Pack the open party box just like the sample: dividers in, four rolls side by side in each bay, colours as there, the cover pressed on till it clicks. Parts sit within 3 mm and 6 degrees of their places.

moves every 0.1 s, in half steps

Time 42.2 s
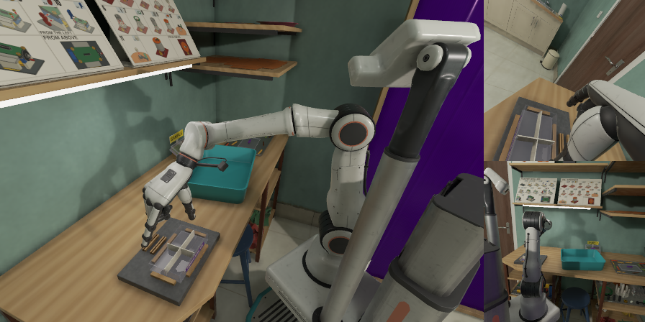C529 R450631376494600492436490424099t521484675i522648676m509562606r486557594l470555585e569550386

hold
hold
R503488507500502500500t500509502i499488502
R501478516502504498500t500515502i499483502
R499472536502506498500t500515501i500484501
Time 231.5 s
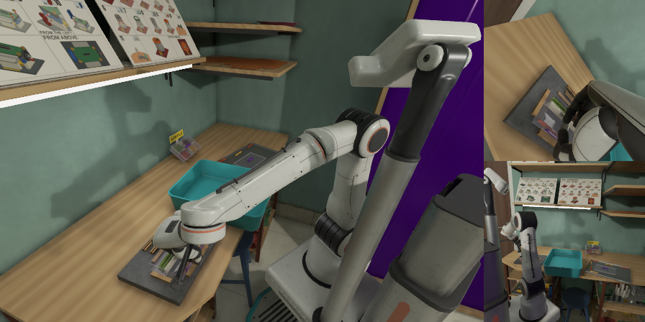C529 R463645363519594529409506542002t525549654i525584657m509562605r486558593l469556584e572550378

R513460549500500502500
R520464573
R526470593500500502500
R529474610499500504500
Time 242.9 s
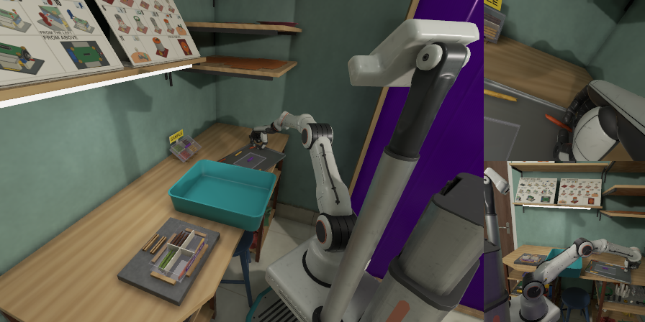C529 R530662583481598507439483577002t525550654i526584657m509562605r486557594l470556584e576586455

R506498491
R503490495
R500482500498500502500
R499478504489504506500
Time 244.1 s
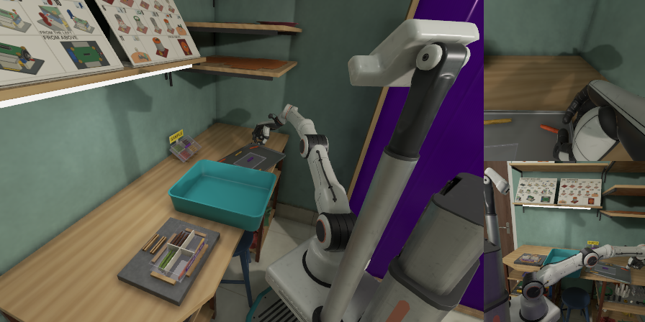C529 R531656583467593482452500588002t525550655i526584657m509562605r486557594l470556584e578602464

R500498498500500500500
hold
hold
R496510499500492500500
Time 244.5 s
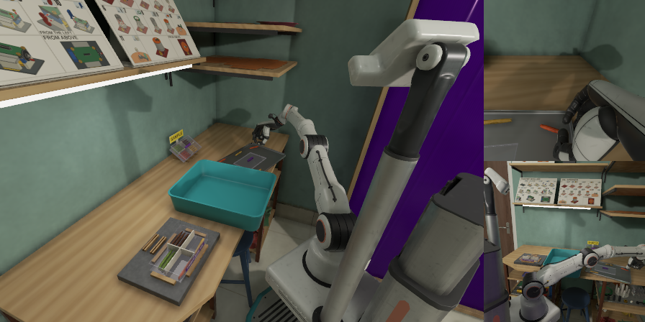C529 R531656583467592482452500588002t525550655i526584657m509562605r486557594l470556584e578602464

R494524501500484498500
R496532501500488500500
R498524498
R501514496
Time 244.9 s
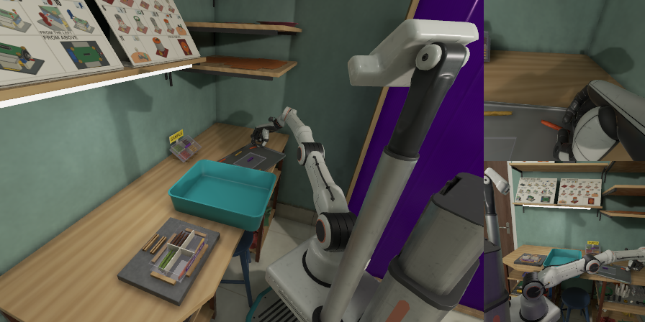C529 R530661583468593479445500584002t525550655i526584657m509562605r486557594l470556584e578612468

R501510496500500500500
R500504498
hold
hold
R500498498i500501500
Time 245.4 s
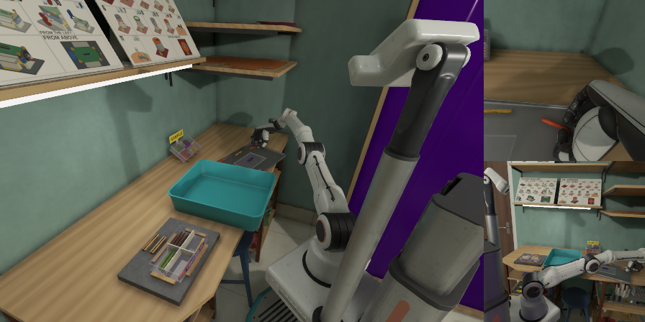C529 R530663583468593479445500584001t525550655i526584657m509562605r486557594l470556584e578612468

R500494498t499502500i500497500
Rt499505500i500495500
Rt500505500
Rt501504500i501494500
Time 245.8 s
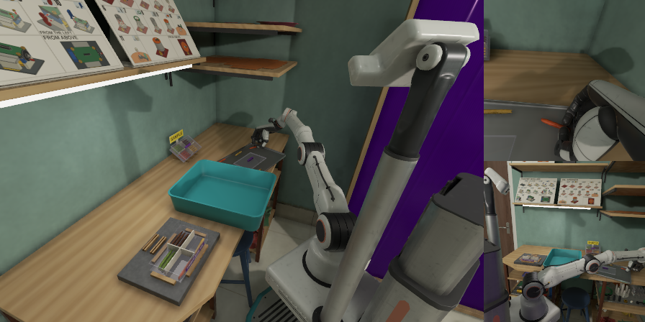C529 R531662583468593479445500584000t524554655i526580657m509562605r486557594l470556584e578612468

Rt501504500i501494500
Rt500500499i500498498
Rt500503497i500497497m500500497r500501497l500500498
Rm500499495r500500496l500500496
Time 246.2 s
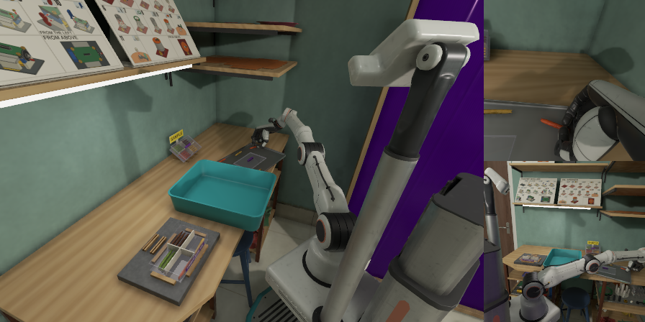C529 R531662583468593479445500584000t524554654i526578657m509562603r486557592l470556583e578612468

Rt501505498i501496498m500500495r500500496
Rt501504499i501497499m500500495r500500496l501501496
Rm500500495r500500496l501501497
Rm500500496r500501496l501501497
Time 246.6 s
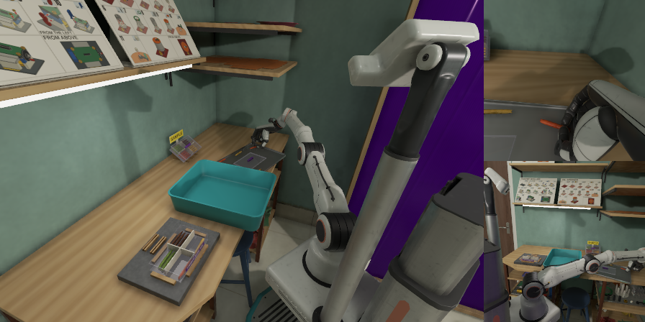C529 R531662583468593479445500584000t524554655i527578657m509561596r486557587l470557578e578612468

Ri500497499m500501498l500501498
R498496498r500502498
R497488495
R491480492
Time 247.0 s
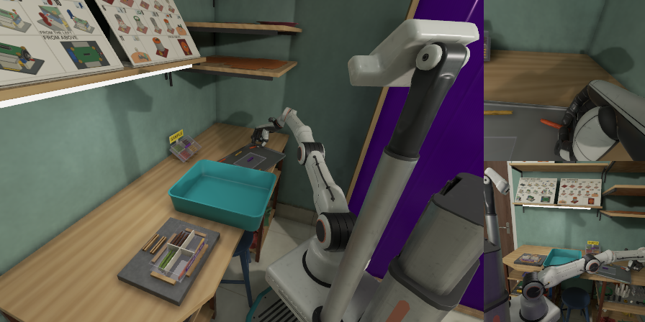C529 R530661583468593479445500584000t524554655i526578657m509562595r486559585l469558577e578612468

R478470487
R463462482
R440460472500498498500
R420460462503496496500
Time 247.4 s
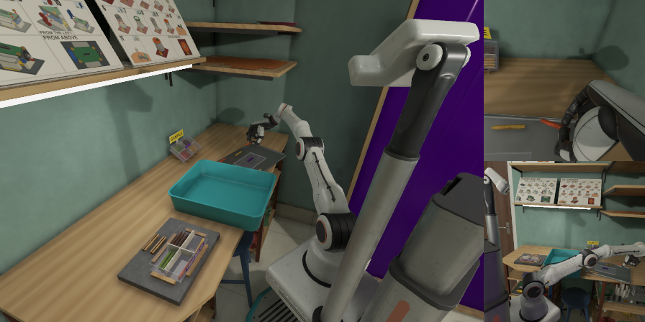C529 R520654579469593479444500583000t524554655i526578657m509562595r486559584l469558577e574605465

R399462452503496495500
R393466444504496493500
R386474439505496493500t501504498m500500499r500500499l500500499
R384478436505494493500t501505498i501496498m500501497r499501498l500501498
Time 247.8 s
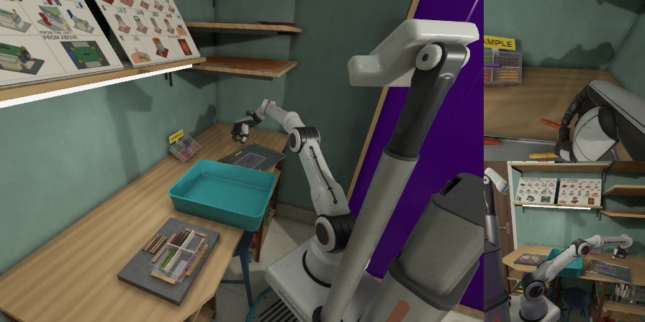C529 R496647567474595481442501581000t524554655i526578657m509562594r486559584l469558576e564591456

R387482431505494493500t501505497i501495497m500501496r499501497l500501497
R390484427505494493500t501506497r500501497
R391482423505492493500t501507497i501494497m500501498r500501497l501501498
R395482422506492491500m500501498
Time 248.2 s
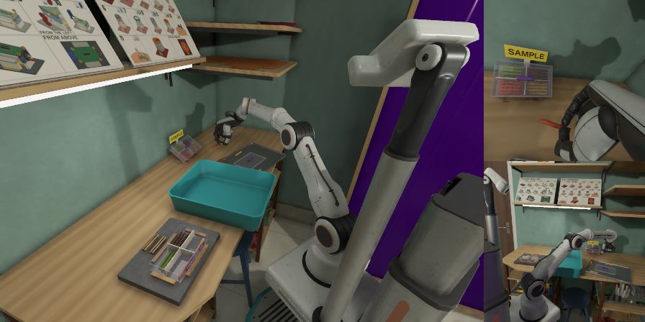C529 R472644551481597483438501578000t524554655i526578657m509564590r486560580l469559573e554583447

R400484417506492491500l500500499
R403482412506492491500r500501499
R408482406508492491500
R412480401508490491500
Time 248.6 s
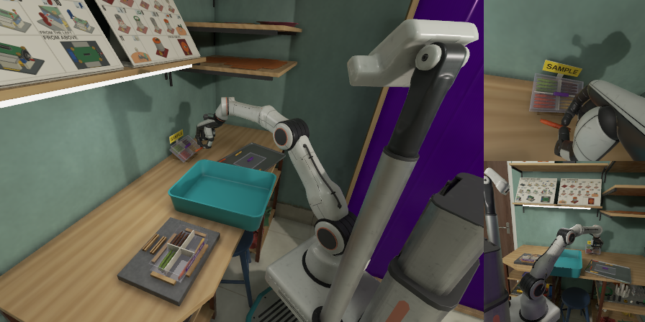C529 R450641532489599488433502574000t524554655i526578657m509564589r486561579l468559572e545577436

R418480398508490491500
R425480393508490489500
R431480386508490489500
R440480382508490489500
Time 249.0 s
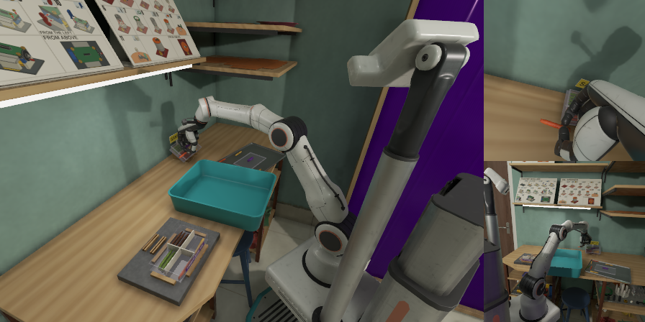C529 R434637508497600494428502570000t524554655i526578657m509564589r486561579l468559572e540572424

R449480378508490489500
R457480375508488489500
R468480373508488489500
R477482371508490489500
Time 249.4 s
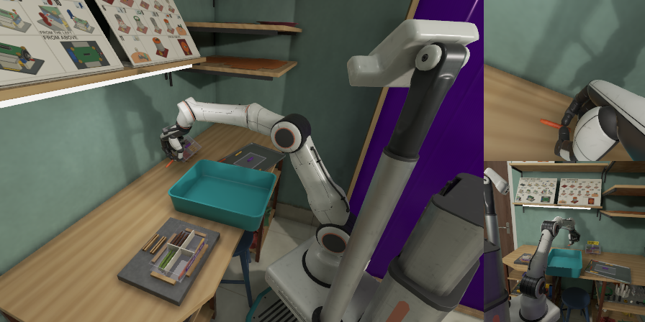C529 R425633481505600501423503564000t524554655i526578657m509564589r486561579l468559572e539566411

R488480367508490489500
R495480369508490489500
R505482371508490491500
R512482370508490491500
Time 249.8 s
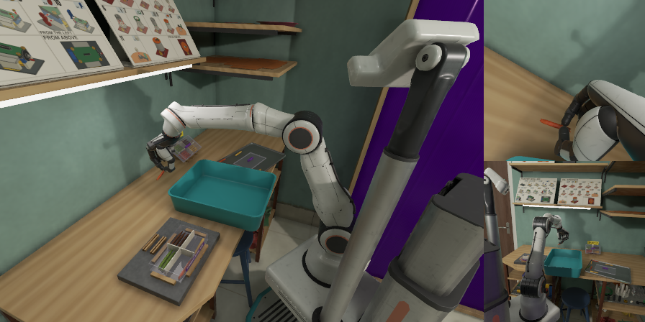C529 R425630453511599509419503559000t524554655i526578657m509564589r486561579l468559572e544559398

R521482372508492491500
R528484369508492491500
R533486374506492491500
R539488373506492491500
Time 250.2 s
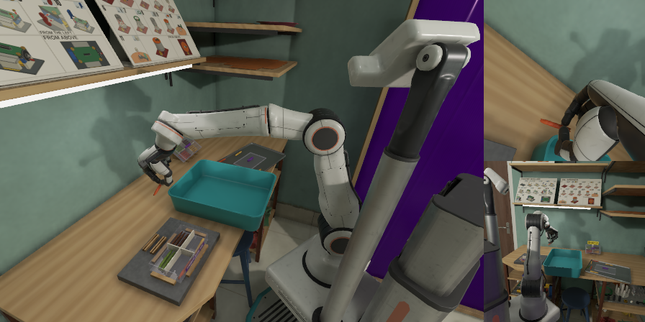C529 R430626425515597517416503554000t524554655i526578657m509564589r486561579l468559572e553554388

R545492376506492491500
R549498377504494493500
R555502378504494493500
R558506383504494493500
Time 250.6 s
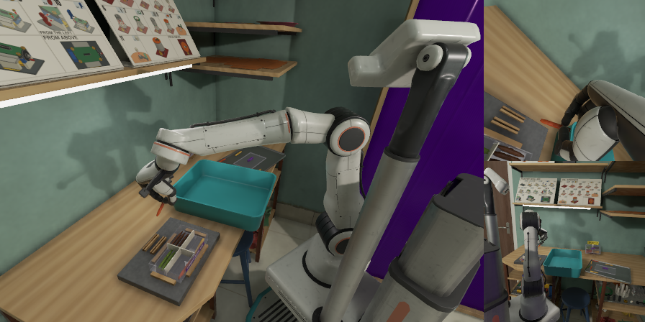C529 R441626398517596523413504549000t524554655i526578657m509564589r486561579l468559572e563551382

R562512382504494493500
R561516386504496493500
R559522399504496493500
R554528411
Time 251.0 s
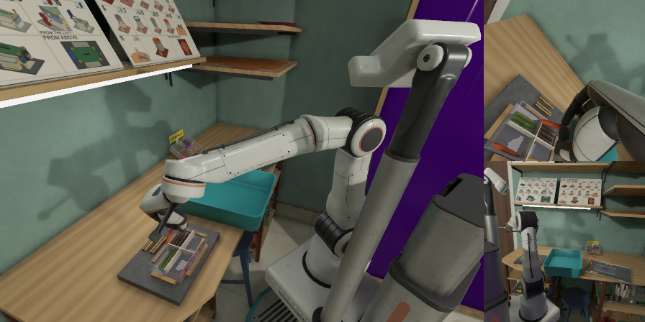C529 R454630374519594528411504546000t524554655i526578657m509564589r486561579l468559572e569550379

R544532431
R534534452
R522532470
R513528486
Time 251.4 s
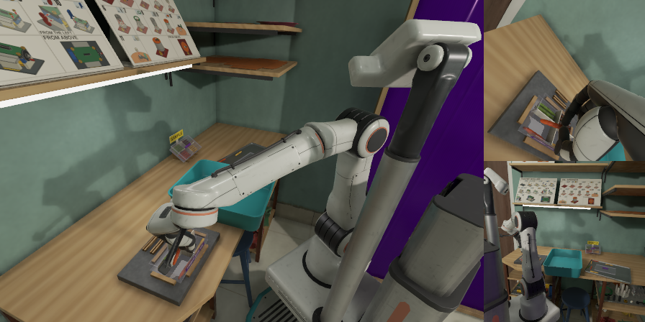C529 R460637364520594528412505546000t524554655i526578657m509564589r486561579l468559572e571550377

R505516495498500498500
R502506500t501505497i500496498
Rt501503498i500498499m500499501r500500501l501500501
Rm500499503r500499503l501499502
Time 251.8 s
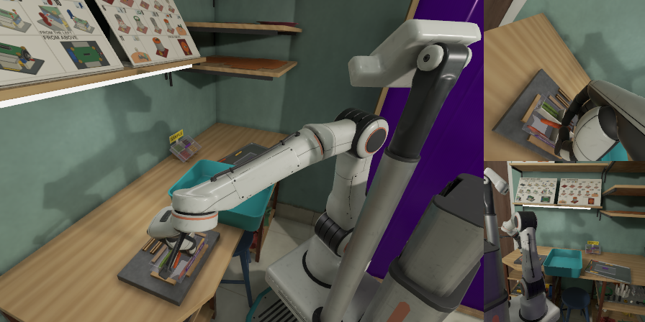C529 R460639364520594528412506546000t524554655i526578657m509564590r486561580l469559573e570550377

R502498502m500499504l501499503
Rr500499503
R504498503
R503500505m500500502l501500501
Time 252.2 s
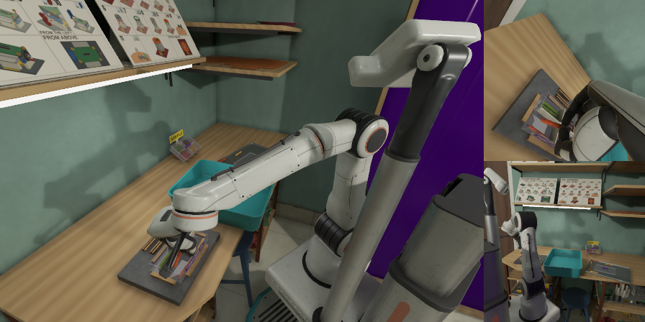C529 R460639364520594527412506546000t524554655i526578657m510563593r486560584l469558576e570550377

hold
hold
hold
R500516498500498498500
R499532494499494496500
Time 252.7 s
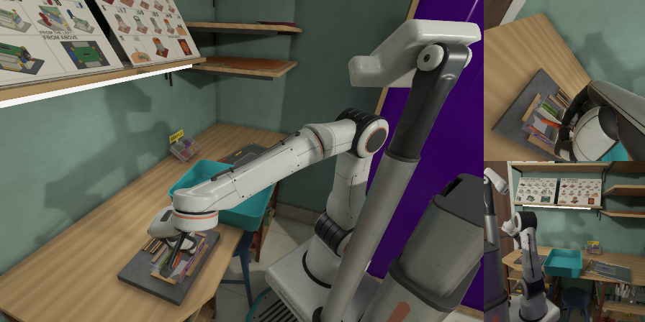C529 R460640364521594528411506546000t524554655i526578657m510563595r486560584l470558576e570550377

R499536494
R500528498
R502518498
R502508500t501502499
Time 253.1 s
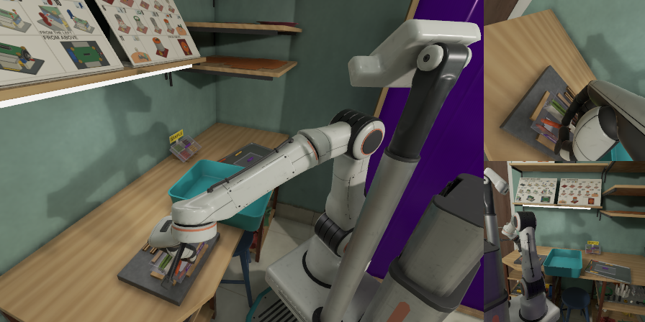C529 R460647363522594528411508544000t524554655i526578657m510563595r486560584l470558576e568551376

R500502500t500501500i500499500
Rt500499500i500501500
Ri500502500
Rt500498500i500502500
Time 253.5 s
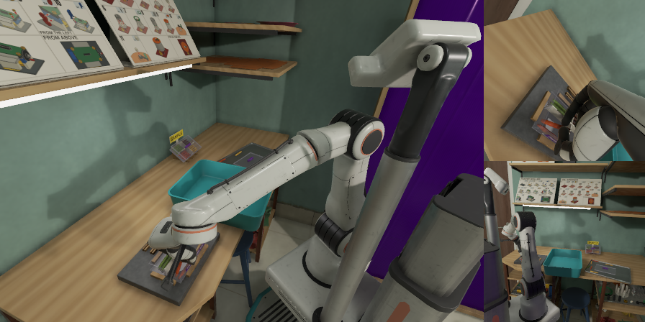C529 R460647363522594528411508544000t524554655i526579657m510563595r486560584l470558576e567551376

R502498502t500495500i499505500m500500503r500499503l500499502
Rt500496500m500498505r500498506l501497504
Rm499499507r500498506l501498504
Rm499498505r500498504l501498504
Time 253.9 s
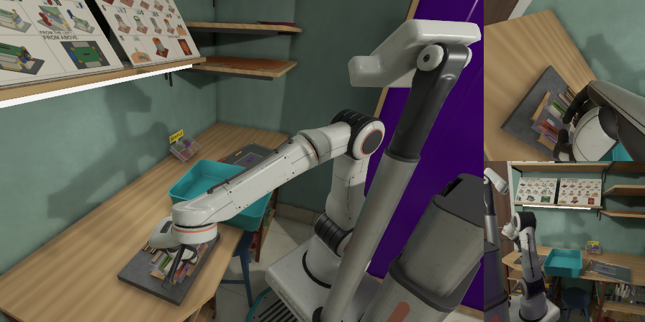C529 R460647363522594528411508544002t524549655i525584657m509561600r486558589l470555580e567551376

Ri500500499m500500503r500500503l500500503
Rm500501503r500500503
Rl500500502
Rl500500502
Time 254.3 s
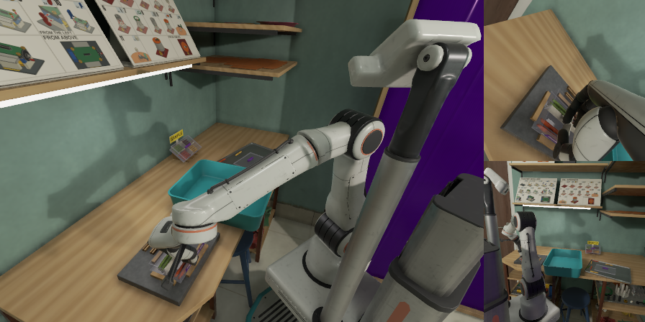C529 R460647363522594528411508544003t524549655i525585657m509562604r486557593l470555584e567551376

Rm500500501
hold
R502496500t500498500i500502500
R502486502
R502472509i500501500
R508458522
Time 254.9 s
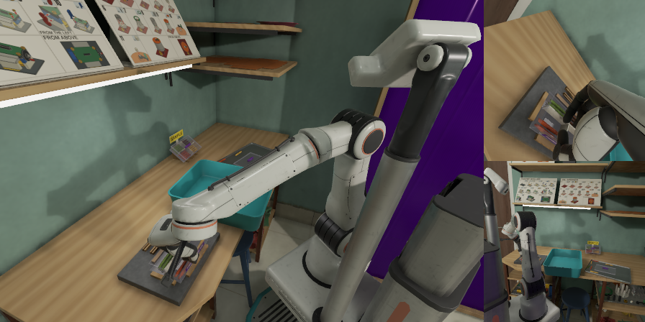C529 R460644364522594528411508544005t524547655i525586657m509562605r486557593l469555585e569550377

R513450535
R521446557498502502500
R529446581495502503500
R535452603495502503500
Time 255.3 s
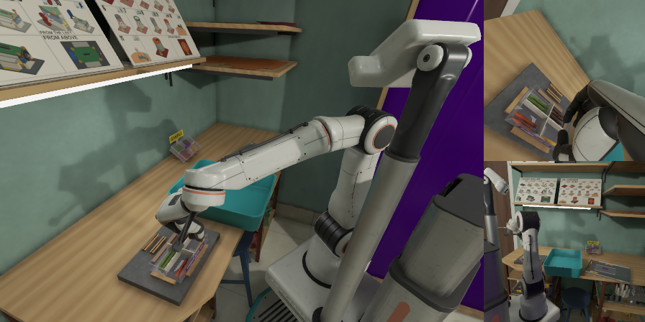C529 R464633376520595525411507544005t524547655i525586657m509562605r486557593l469555585e579549382

R539462614497504504500
R541474620497504504500
R541486620495504503500
R543494625495504505500
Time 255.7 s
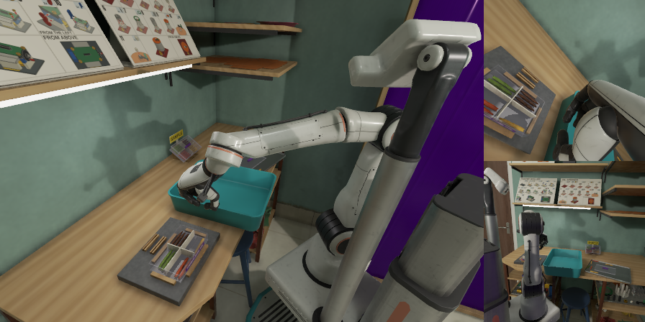C529 R473627401519596521412507546005t524547655i525586657m509562605r486557593l469555585e595550384

R543498625497504505500
R543500621497504505500
R543502623497504505500
R543502625497504505500
